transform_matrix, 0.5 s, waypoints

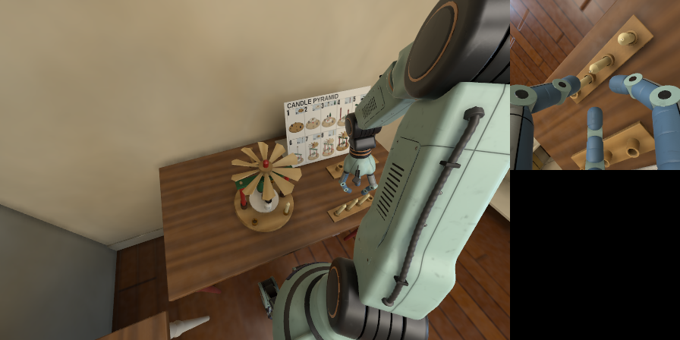R 234 -271 143, -36 -14 -92, 89 24 -39, 35, tips 0 -26 147, 22 13 147, -22 13 146. Base. Camera 40 186 725, 55 -19 -81, -33 -94 0
matrix: -0.274 0.891 -0.361 0.234 0.961 0.238 -0.143 -0.271 -0.041 -0.386 -0.921 0.143; gripper: 0.035; thumb: 0.000 -0.026 0.147; index: 0.022 0.013 0.147; middle: -0.022 0.013 0.146
base: 0.000 0.000 0.000

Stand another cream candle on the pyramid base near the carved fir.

matrix: -0.126 0.878 -0.462 0.212 0.956 -0.016 -0.293 -0.331 -0.265 -0.478 -0.837 0.140
